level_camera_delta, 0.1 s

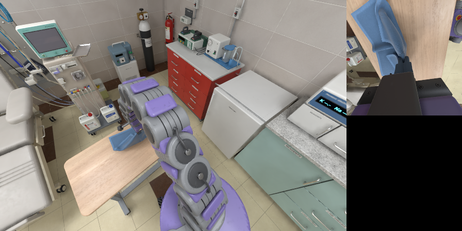R -227 763 451, -5 100 7, 66 9 -75, 4. Base. Head -22 52. Camera 1750, 0 79 61, 100 0 0

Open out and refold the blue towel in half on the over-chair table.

R526528471500500501496 B500500500
